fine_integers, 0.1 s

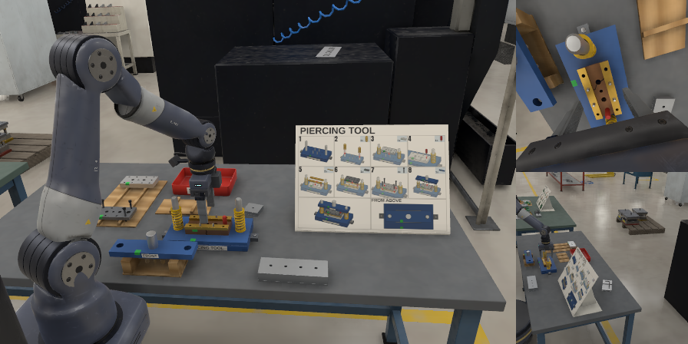R 418 -183 89, 0 0 -100, 100 2 0, 76. Base. Camera -494 -471 650, 89 14 -43, 13 -99 -4
41756,-18310,8884,21927,22473,22,7593,0,0,0

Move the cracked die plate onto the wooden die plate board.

41702,-18334,7250,22026,22377,16,7593,3,-9,1
